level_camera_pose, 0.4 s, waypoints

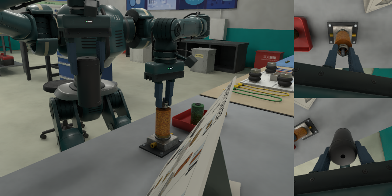R -142 114 578, 0 100 -1, -81 -1 -59, 56. L 52 236 680, -1 100 0, -81 -1 -58, 25. Base. Camera 381, 0 31 95, 100 -1 0
R464529394500600499419499441056 L513559420499600500419499442025 B500500500

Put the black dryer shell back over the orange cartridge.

R464528394499600500419500441046 L513560420500600499418499442021 B499500500
